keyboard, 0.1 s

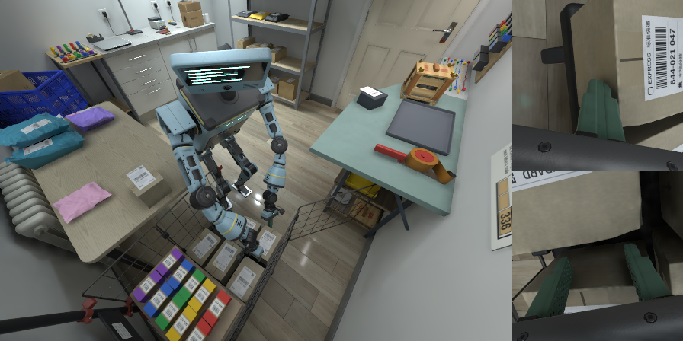R -26 1108 279, 10 98 -16, -83 17 54, 54. L 70 1109 450, 2 83 -56, -73 -38 -58, 0. Base. Camera 1490, -1 77 64, 100 2 0

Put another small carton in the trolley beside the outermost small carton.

R> a2 f2 s2 x1 L> a1 f2
